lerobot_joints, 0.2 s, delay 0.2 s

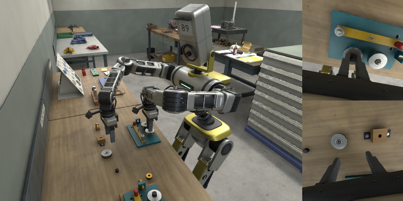R joints 105 13 -112 73 -70 77 -125, 515 -54 82, 0 0 -100, 0 -100 0, 64. L joints 104 3 -105 110 99 -73 95, 297 -52 59, 0 0 -100, -13 -99 0, 15. Torso joints 379. Base. Camera 745 778 690, -43 -78 -44, -87 49 0
{"right_j1.pos": 104.6, "right_j2.pos": 13.2, "right_j3.pos": -112.5, "right_j4.pos": 72.8, "right_j5.pos": -70.2, "right_j6.pos": 76.8, "right_j7.pos": -125.4, "right_grip.pos": 58, "left_j1.pos": 104.1, "left_j2.pos": 3.4, "left_j3.pos": -104.6, "left_j4.pos": 109.8, "left_j5.pos": 99.2, "left_j6.pos": -72.8, "left_j7.pos": 95.5, "left_grip.pos": 14, "t1.pos": 379.2, "forward.pos": 0.0, "left.pos": 0.0, "turn_left.pos": 0.0}

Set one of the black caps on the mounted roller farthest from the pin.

{"right_j1.pos": 104.7, "right_j2.pos": 13.2, "right_j3.pos": -112.4, "right_j4.pos": 72.8, "right_j5.pos": -70.2, "right_j6.pos": 76.8, "right_j7.pos": -125.4, "right_grip.pos": 58, "left_j1.pos": 104.1, "left_j2.pos": 3.4, "left_j3.pos": -104.6, "left_j4.pos": 109.8, "left_j5.pos": 99.2, "left_j6.pos": -72.8, "left_j7.pos": 95.5, "left_grip.pos": 27, "t1.pos": 379.2, "forward.pos": -0.2, "left.pos": 0.0, "turn_left.pos": 0.0}
